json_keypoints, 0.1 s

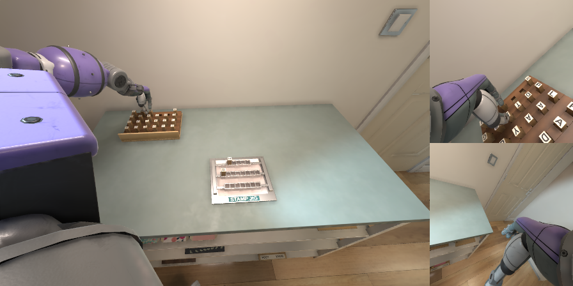R 440 -261 317, 0 0 -100, 100 0 0, 96, tips 15 -12 123, 21 106 124, 4 106 125, -13 107 122. L 354 698 86, 0 0 -100, -78 -62 0, 10, tips 15 -29 124, 15 -65 125, 6 -43 74, -10 -40 66. Base. Head 46 47. Camera 143 57 527, 47 49 -74, 72 -69 0
{"right": {"points": [440.5, -261.1, 436.5, 382.5, -261.0, 316.5, 498.5, -261.0, 316.5], "thumb": [15.0, -12.0, 123.1], "index": [21.1, 105.6, 124.2], "middle": [4.0, 106.3, 125.3], "ring": [-12.5, 106.7, 121.6]}, "left": {"points": [354.3, 699.0, 205.6, 342.3, 689.2, 85.7, 365.7, 707.8, 85.6], "thumb": [15.3, -29.1, 124.2], "index": [15.4, -64.7, 125.4], "middle": [6.0, -43.4, 74.1], "ring": [-10.0, -40.4, 65.9]}, "base": [0.0, 0.0, 0.000], "head": [0.804, 0.828]}

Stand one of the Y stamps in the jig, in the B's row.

{"right": {"points": [440.5, -261.0, 436.6, 382.5, -260.9, 316.6, 498.5, -261.0, 316.6]}, "left": {"points": [347.2, 738.4, 194.6, 337.1, 727.6, 74.6, 358.0, 749.4, 74.7], "thumb": [15.4, -29.2, 124.3], "index": [14.7, -64.7, 125.3], "middle": [5.7, -43.7, 73.8], "ring": [-10.0, -40.4, 66.0]}, "head": [0.802, 0.828]}
